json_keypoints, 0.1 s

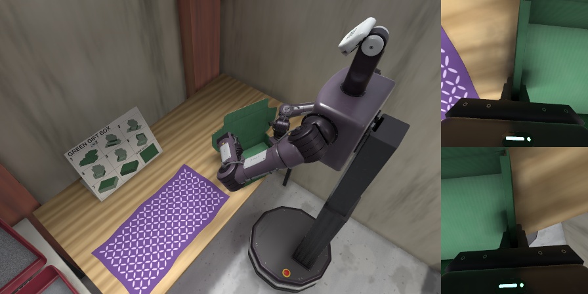R 312 -138 812, -1 0 -100, -33 -94 0, 9. L 406 136 807, 0 1 -100, -34 -94 -1, 9. Base. Camera -83 854 2073, 40 -50 -77, -77 -64 1
{"right": {"points": [312.9, -138.7, 932.1, 316.7, -124.8, 812.1, 307.1, -152.0, 812.1]}, "left": {"points": [405.9, 135.1, 926.5, 400.8, 122.6, 806.4, 410.6, 150.0, 806.7]}, "base": [0.0, 0.0, 0.000]}

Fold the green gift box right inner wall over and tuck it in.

{"right": {"points": [335.6, -153.8, 932.8, 338.7, -144.1, 812.9, 332.0, -163.0, 812.8]}, "left": {"points": [428.6, 120.6, 926.8, 425.0, 111.8, 806.5, 433.2, 134.5, 807.0]}, "base": [0.1, 0.0, 0.000]}
